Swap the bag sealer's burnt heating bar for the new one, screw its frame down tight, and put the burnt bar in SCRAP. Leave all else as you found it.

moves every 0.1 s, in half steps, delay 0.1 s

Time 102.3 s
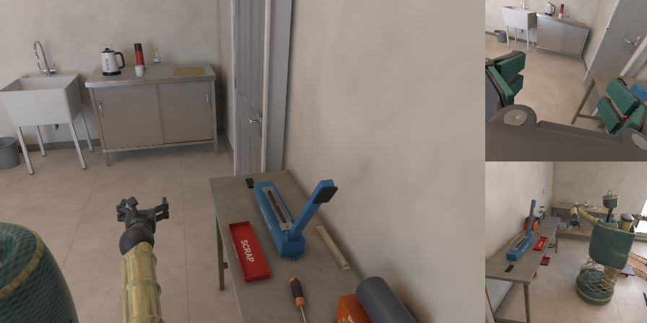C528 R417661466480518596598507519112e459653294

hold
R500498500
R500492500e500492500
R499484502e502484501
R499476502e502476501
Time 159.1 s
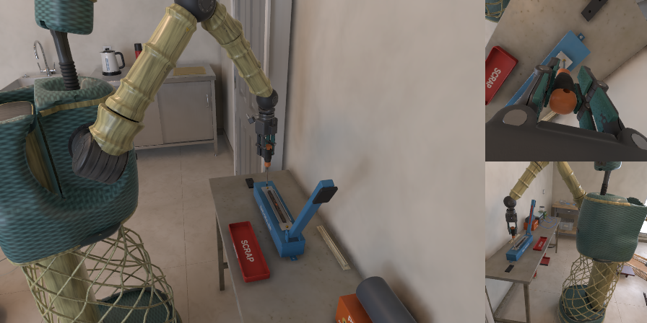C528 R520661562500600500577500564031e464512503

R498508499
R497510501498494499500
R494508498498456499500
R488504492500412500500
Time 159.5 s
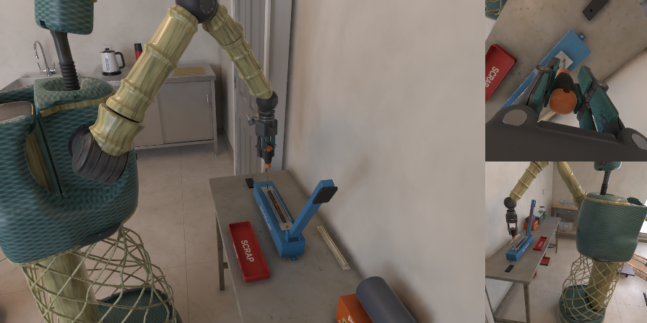C528 R520662561500600499572500569031e465513504

R491504484502390501500e560514417
R493504483501384503500e569522407
R497504484499384502500e569530407
R501504485499384502500e569538409
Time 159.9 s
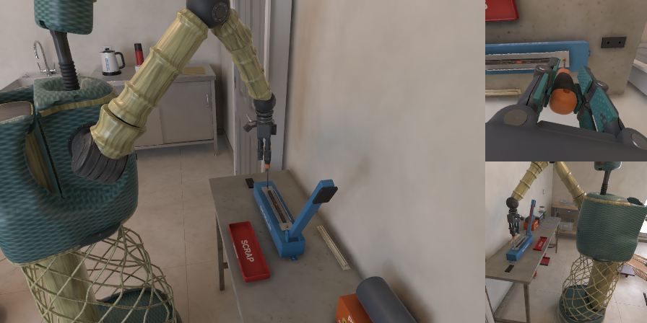C528 R518662558501600500499500600031e474515490

R503502484499384502500e569546409
R508502484499384502500e569552409
R511502485501384503500
R513502487499384502500
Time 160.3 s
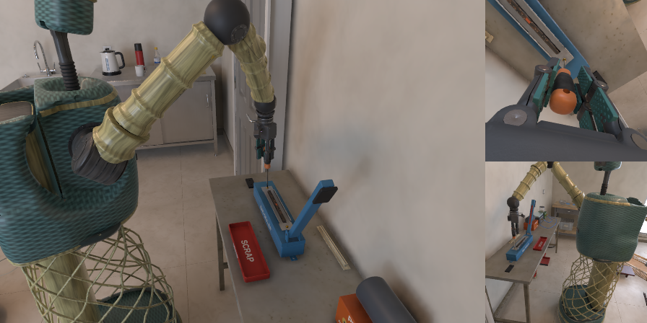C528 R519662555502600500422501563031e487523472

R513504494499386502500e555560438
R513504498497390501500e550562445
R515504501499392502500e545562454
R514504503499394502500e539558458
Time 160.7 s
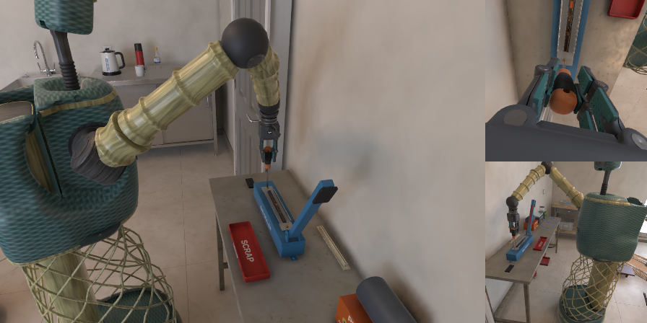C528 R523662554501600499402501482031e498535458

R511504506500394500500e536556468
R509504510500394500500e532552473
R509504511499396502500e528550480
R506504515499396502500e526548486
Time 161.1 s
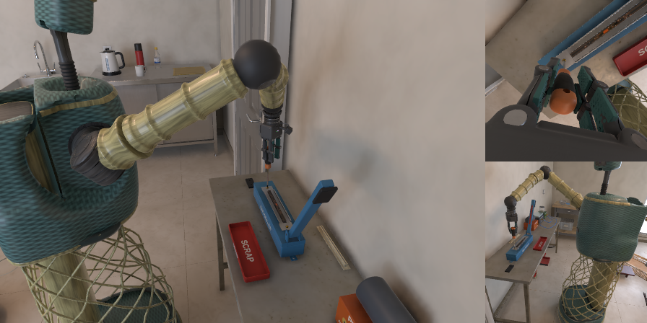C528 R526662556501600499444500417031e506546451

R504504514501394503500e523544489
R499504515502394501500e522542493
R497504516500396500500e520540492
R495504515500396500500e518538496
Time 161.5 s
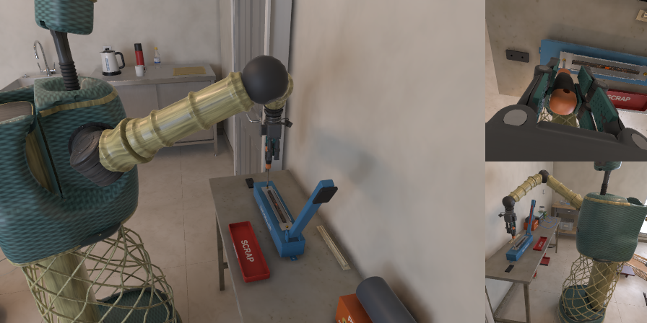C528 R526662559501600500521499402031e510554449

R494504513501398503500e516536495
R495504509501430503500e511526498
hold
R497504501502494501500
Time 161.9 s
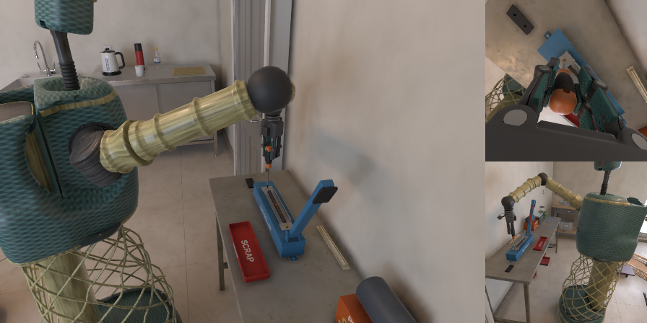C528 R526662561500600500573500431031e513561449

hold
hold
R499494502
R498486499501508503500
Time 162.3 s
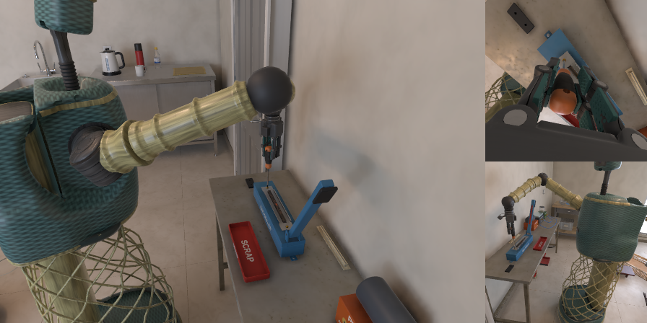C528 R526662561500600500573500432031e513561449

R500486494501546503500
R504492489500584500500e488474498
R504496489500600500500e485470501
R503498486499604502500e483466501
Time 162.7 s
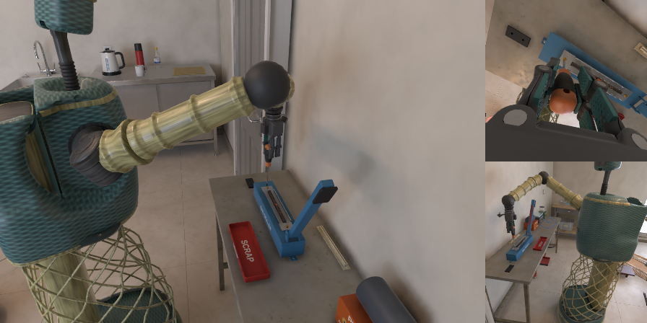C528 R526660560500600500538500407031e512557448

R499496485500604500500e482464502
R494498485500604500500e481462506
R491500489499604502500e478460509
R491498490499602502500e476458515
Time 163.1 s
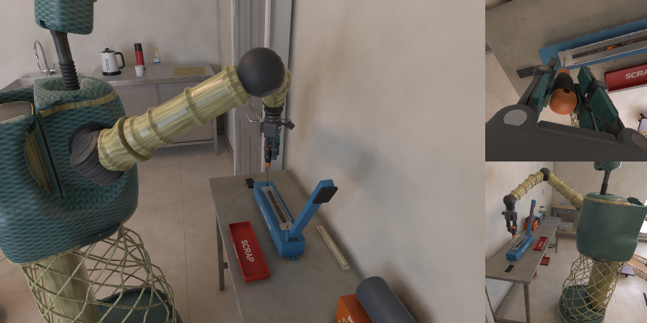C528 R526660556500600500460500408031e508550449

R488498492500604500500e473454518
R485498493500604500500e471452524
R485498495499604502500e469450530
R485498499499606502500e464448537
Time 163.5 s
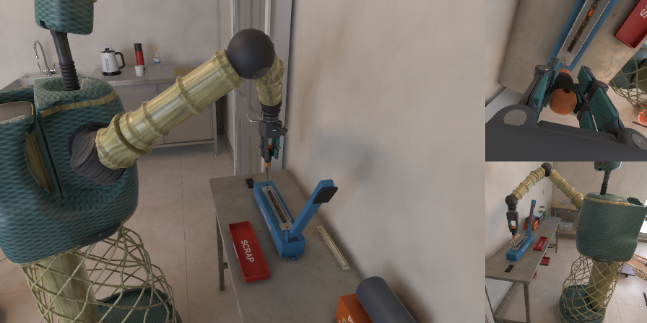C528 R523660554500600500406500465031e502540453

R484498503499608502500e459448545
R484498505500610500500e455446552
R485498508500612500500e450446559
R487498513501614503500e448450567
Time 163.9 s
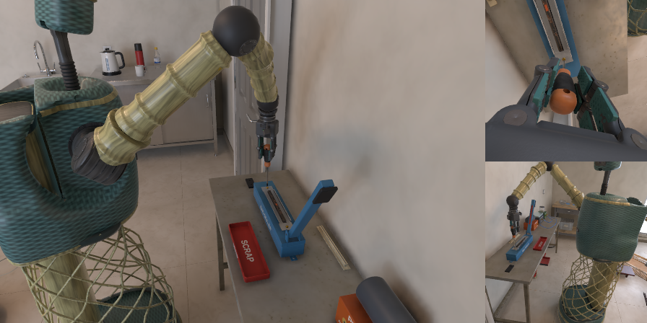C528 R520660555500600500411500546031e493528462

R491498514501614503500e446454573
R495498515500614500500e445458576
R494500517500614500500e443464580
R499498516500614500500e441470581
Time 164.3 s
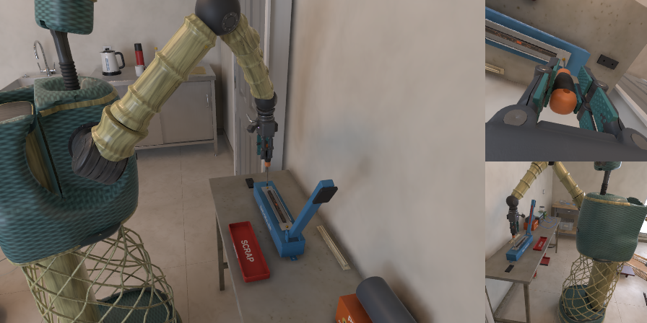C528 R518660558500600500479500598031e481518478

R503498516499614502500e441478579
R508498513500614500500e444484578
R509500511500608500500e448488573
R506502506502568501500e469494549
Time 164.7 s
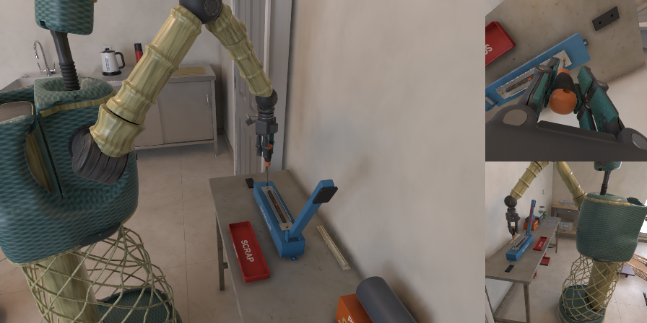C528 R520660561500600499562501579031e469513496

R504502501501524498500e490500518
R503504499
R501506498500500500500
R498508499
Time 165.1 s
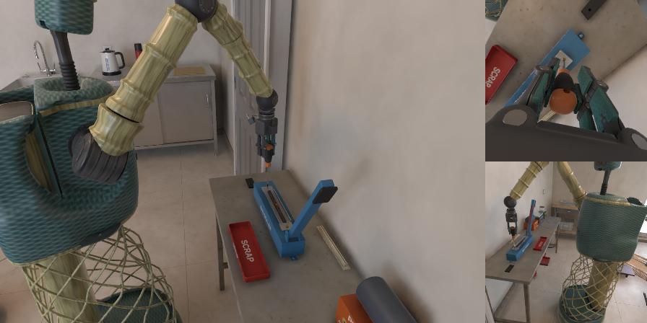C528 R520661561500600500577500564031e465512502

R497512501500494500500
R495508496500458500500
R490504492500414500500
R489504488500394500500
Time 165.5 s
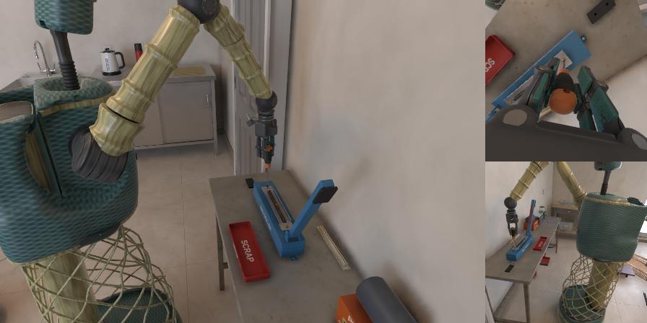C528 R519662561501600499561500580031e467513501

R492504485499390502500e562522417
R497504484499388502500e569530409
R499504483499388504500e569536409
R504504482499388502500e567542413
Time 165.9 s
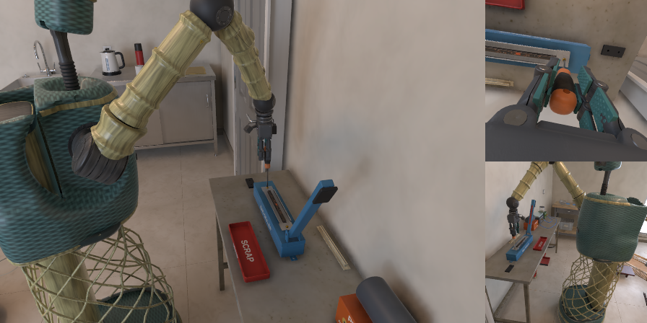C528 R518662558502600499481501598031e477516486

R505504485499390502500e565548414
R509504486499390502500
R512504489499388502500
R513504492497388501500
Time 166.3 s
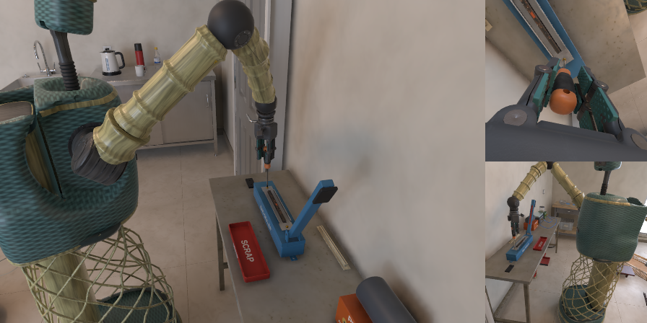C528 R520662555501600500414501552031e490525468

R514504496498388499500e551560443
R513504498498392499500e547562448
R515504501500394500500e539558458
R516504503500394500500e534554467
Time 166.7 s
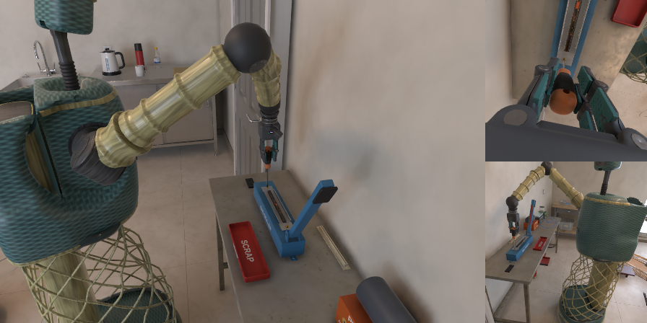C528 R523662554501600500404501472031e500537456

R513504506498392499500e533552477
R511504510498394499500e529548482
R509504511498396499500e525546487
R506504508500422500500
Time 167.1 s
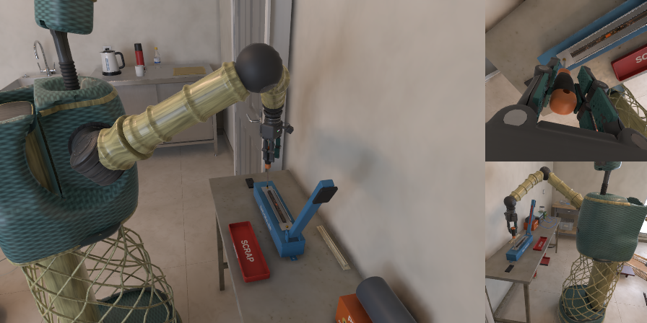C528 R526662556500600500454500411031e507548450

R501504503501464498500
hold
R499504502
hold
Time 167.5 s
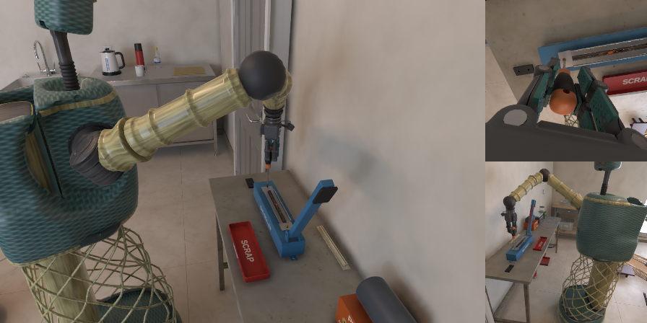C528 R526662557500600500477500403031e509552449

R499498502
R500486500
R498472493500528500500
R495460484502572501500e477460488
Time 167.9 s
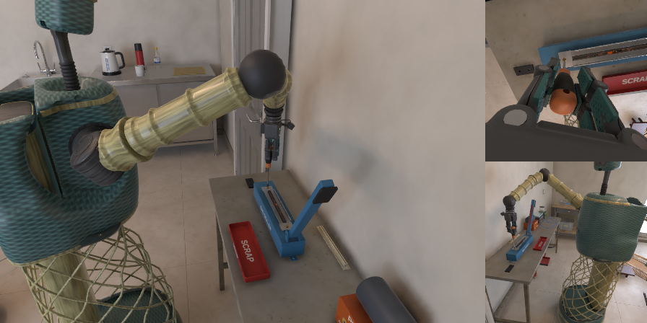C528 R526660557500600500475500403031e508551449

R492466474502600501500e469452485
R493484464499608502500e468452489
R496496456499608502500e467454491
R497500453499608502500e464452488
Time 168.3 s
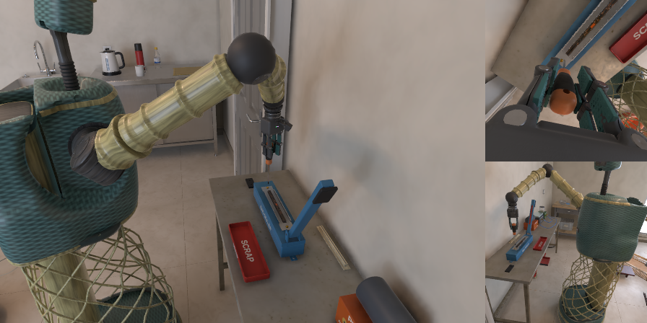C528 R525655550500600500415501447031e502541446

R496498448499610502500e461450489
R496498442499610502500e458448488
R499498441499608502500e455448491
R503500440499608502500e454448497
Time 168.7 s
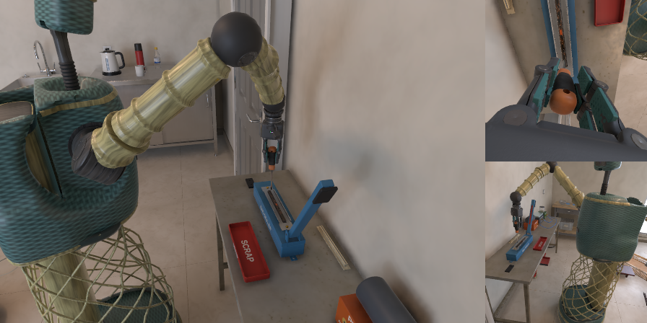C528 R525655538500600500404500527031e494530443

R505498441500608500500e452448505
R505498441500608500500e452450511
R507498441499608502500e451452519
R513498443499608502500e453456526
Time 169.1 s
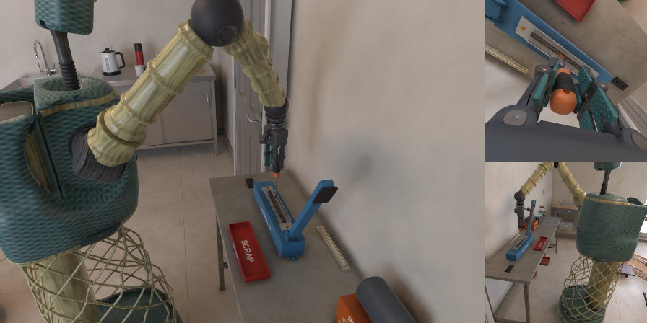C528 R526655524500600501456500590031e483519443

R517500444499608502500e456460531
R519500445499608502500e459462539
R520498446498608499500e464466545
R522500448498608499500
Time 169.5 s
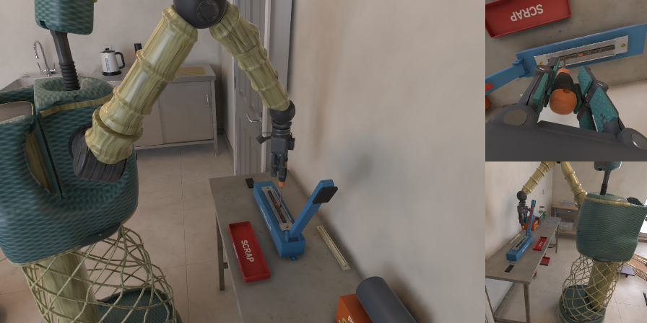C528 R530655511499600500537500593031e474510449

R522502453499608502500
R523506457499608502500e478486558
R523510463500608500500e485492563
R524512468500606500500e490498568
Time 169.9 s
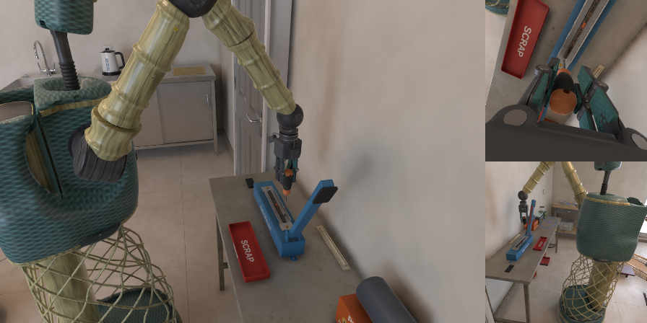C528 R535656501499600500594501535031e468506461

R520514473500606500500e493502576
R518520479500608500500e498508580
R513516487498580499500e500510561
R504506495498534499500e499506527
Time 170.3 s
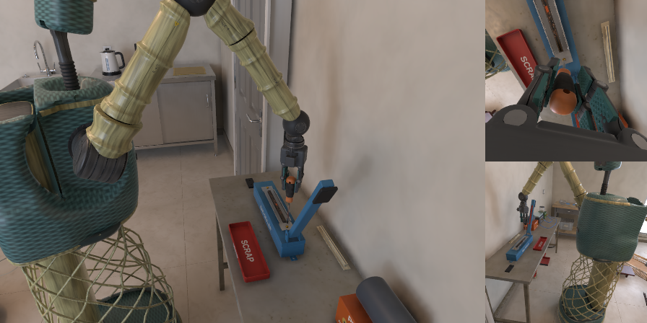C528 R539660495500600500590500456031e467506476

R498500499500506500500
R498498499
hold
R497504501
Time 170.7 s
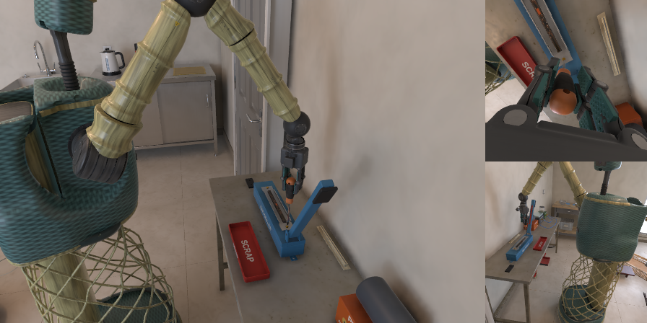C528 R540660495500600500586500450031e467507479

R496510501
R496512501
R497512501
R498510499
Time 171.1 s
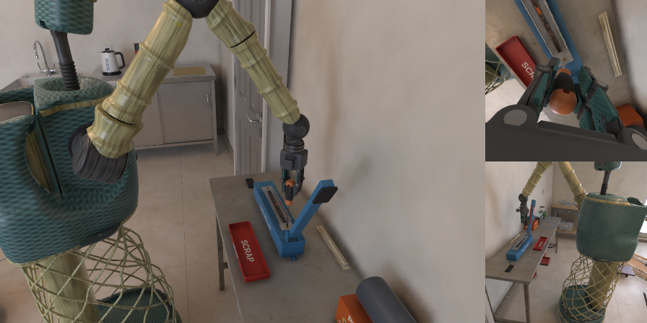C528 R539662495500600500587500450031e468508480

hold
hold
R498510499499492502500
R492508504500452500500
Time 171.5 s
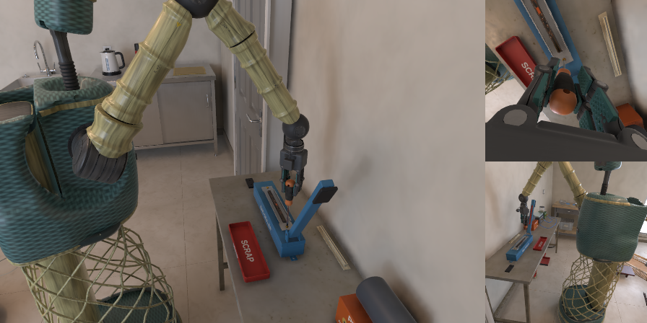C528 R539662495500600500587500451031e468508480

R485506506500408500500
R484506505500388500500e521504412
R485506501501384503500e526510397
R486506497501384503500e528516391
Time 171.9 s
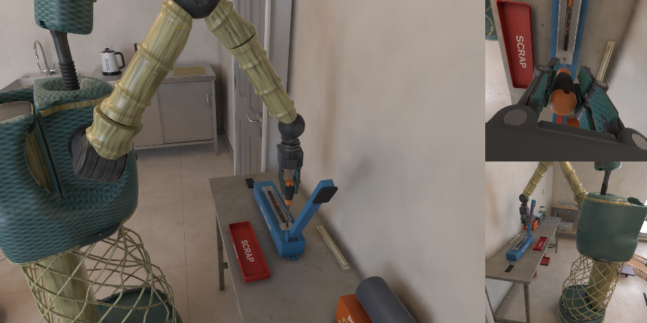C528 R536663496501600498599499516031e469507470

R485504493501386503500e525520388
R485504493501384503500e525526388
R486502491501384503500e528534385
R491502489501384504500e529542383
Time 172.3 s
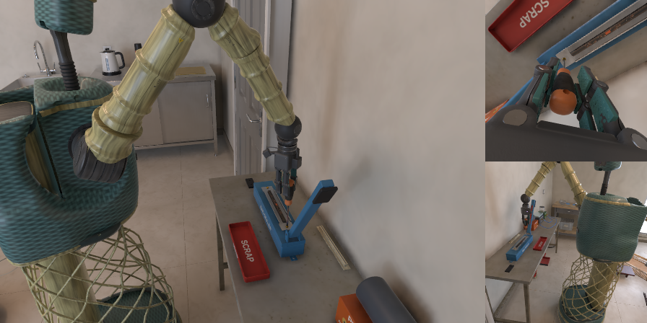C528 R534663495501600499550500587031e473510450

R494502485501384503500e527550382
R496502486501386503500e527558382
R499502485501386503500e528564387
R503504484501384503500e523570394
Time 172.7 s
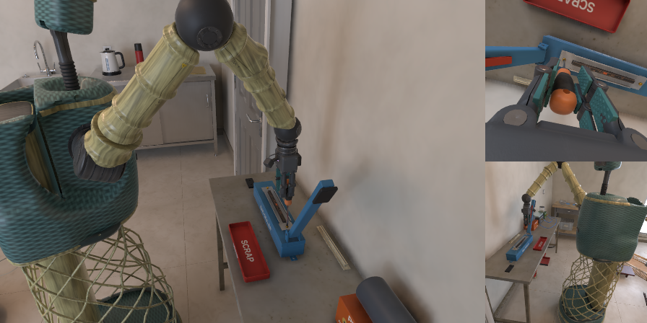C528 R533663492501600499465502594031e478519427

R506504487501384503500e523572402
R510504491501388503500e524572417
R511504493501390503500e522568429
R511504498502392501500e519566439
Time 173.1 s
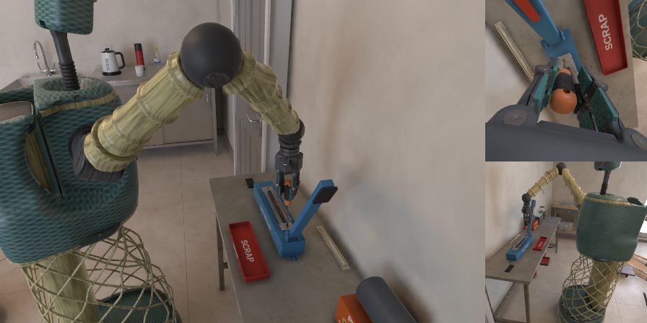C528 R535663489501600499406501534031e483532408

R510504501502394501500e519562451
R511504506502396501500e519558462
R510504508502396501500e519554468
R509504510500396500500e517550474
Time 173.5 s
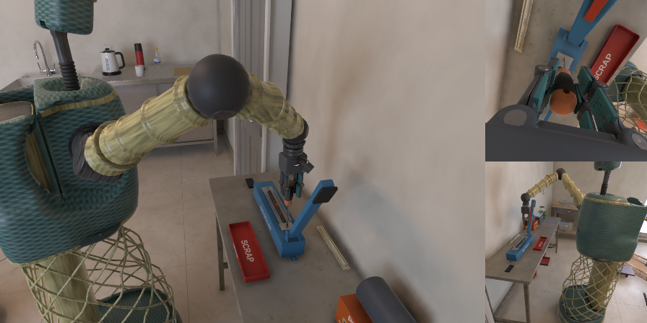C528 R538662489501600499411500455031e486544398

R507504511500396500500e517546480
R505504510502412501500
R503504503502454501500
R499504502502488501500
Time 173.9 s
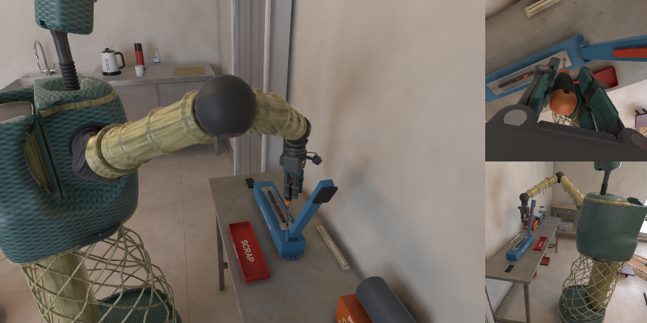C528 R540662491501600499459500409031e490552394

hold
hold
R499494502
R498486499502508501500
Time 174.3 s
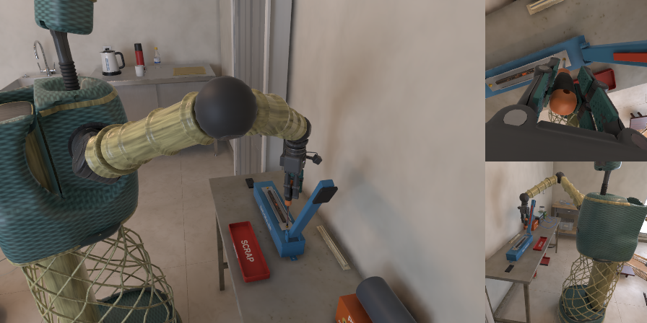C528 R540662491501600500461500408031e490553394

R495486496502544501500
R489492494501584503500e487472508
R487496496499602502500e487466514
R487498494499604502500e485460518
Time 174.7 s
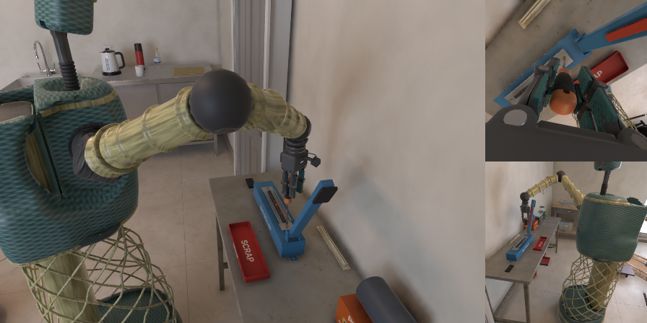C528 R539661489500600501426500433031e487550394

R487498496499604502500e485454526
R487498500500602500500e485450533
R486498504500604500500e484448541
R485496506499608502500e483444549
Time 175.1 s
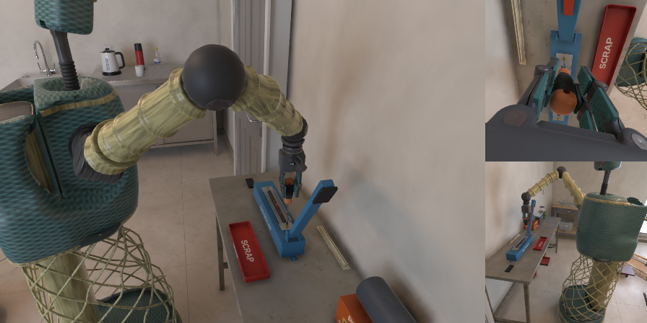C528 R536661489501600500400501506031e484540399

R487496508501610503500e482442559
R490498511501612503500e481440569
R492498512499614502500e482440578
R493498515500614500500e479440586
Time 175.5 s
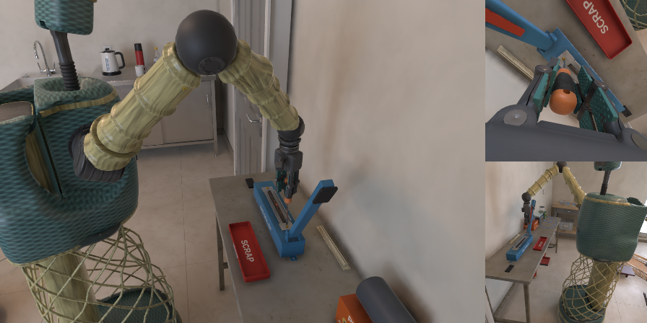C528 R534660490500600500439500579031e480527412

R497498516500614500500e479444592
R499498515499614502500e480450597
R504498514501614503500e479456599
R506498513502614501500e479464599
